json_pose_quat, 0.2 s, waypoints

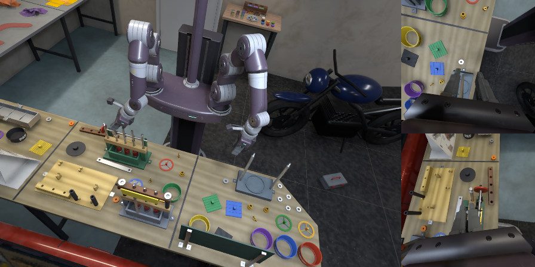R 332 -273 230, 15 -56 -81, -96 -26 0, 8. L 287 320 273, -1 -17 -99, -100 -1 1, 36. Base. Camera 976 208 1132, -64 -6 -77, -25 96 13
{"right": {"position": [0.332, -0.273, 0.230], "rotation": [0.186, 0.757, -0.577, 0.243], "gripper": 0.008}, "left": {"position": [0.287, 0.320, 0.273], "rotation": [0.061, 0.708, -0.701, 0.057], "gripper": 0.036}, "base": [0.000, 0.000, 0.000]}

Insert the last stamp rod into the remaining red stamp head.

{"right": {"position": [0.332, -0.273, 0.229], "rotation": [0.185, 0.758, -0.578, 0.239], "gripper": 0.019}, "left": {"position": [0.286, 0.321, 0.273]}}
